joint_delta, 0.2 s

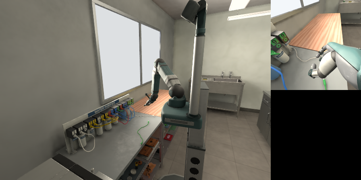R joints 49 46 124 -34 68, 435 -379 194, 68 7 -73, -15 -96 -23, 16, tips 17 25 106, 17 69 108, 6 43 75. Torso joints 794. Base. Camera -6 1002 768, 37 -90 -25, -93 -37 -4

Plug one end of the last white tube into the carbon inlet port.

R552584447444437499t500500500i500500500m500500500 B500500500
